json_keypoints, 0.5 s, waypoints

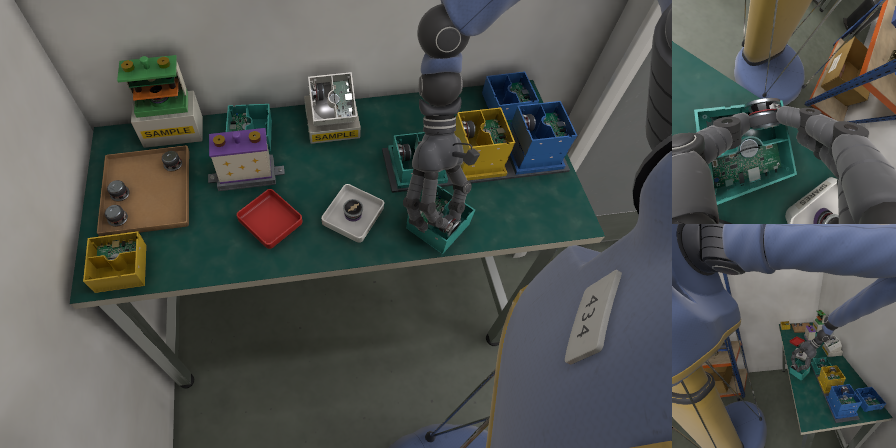R 255 -464 78, -20 57 -80, 62 70 34, 41, tips 0 -50 177, 15 1 170, -15 27 178. Base. Camera 286 126 980, 15 -50 -85, -96 -27 -1
{"arm": {"points": [279.4, -532.3, 173.3, 236.0, -485.7, 67.1, 274.1, -442.6, 88.1], "thumb": [0.0, -49.9, 177.0], "index": [15.2, 1.0, 170.5], "middle": [-15.2, 26.8, 178.0]}, "base": [0.0, 0.0, 0.000]}

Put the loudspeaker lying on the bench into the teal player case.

{"arm": {"points": [279.0, -532.3, 157.0, 240.4, -480.6, 53.1, 269.2, -448.0, 69.1], "thumb": [0.0, -40.2, 175.8], "index": [15.2, -9.1, 164.6], "middle": [-15.2, 26.6, 178.0]}}
